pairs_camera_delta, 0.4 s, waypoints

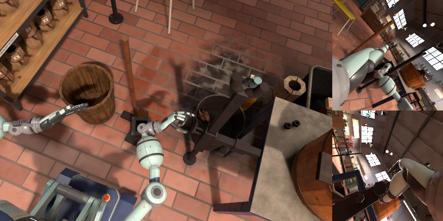R 111 64 1144, 94 31 12, 33 -83 -46, 57, tips 15 -2 124, 15 96 125, 6 44 74, -10 40 66. L -371 63 946, 89 44 -13, -45 80 -40, 28, tips 55 -104 75, 26 -140 101, 5 -154 102, -18 -145 97. Camera 1719, 7 -39 -92

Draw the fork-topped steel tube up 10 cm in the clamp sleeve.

R: position x=-32 y=-46 z=-73 rotation rx=+23.6 ry=-14.5 rz=-0.1 grip=-1 thumb thumb_x=+1 thumb_y=+1 thumb_z=+0 index index_x=+0 index_y=+0 index_z=+0 middle middle_x=+0 middle_y=-1 middle_z=-1 ring ring_x=+0 ring_y=+0 ring_z=-1 | L: position x=+0 y=+0 z=+0 grip=+1 thumb thumb_x=+0 thumb_y=+0 thumb_z=+0 index index_x=+1 index_y=-2 index_z=-3 middle middle_x=+0 middle_y=+0 middle_z=+0 ring ring_x=+0 ring_y=+0 ring_z=+0
